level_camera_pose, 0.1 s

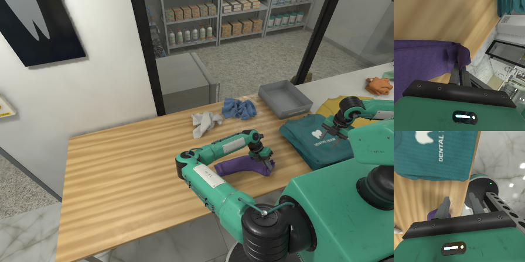R 602 769 616, 0 100 -1, 62 0 -79, 48. L 357 943 585, 54 74 -40, 60 -67 -44, 5. Base. Camera 990, -2 74 67, 100 2 0
R650692404500600499562500421048 L589736396554574460560433456005 B500500500

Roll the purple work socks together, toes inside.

L588736397561565455553424462002
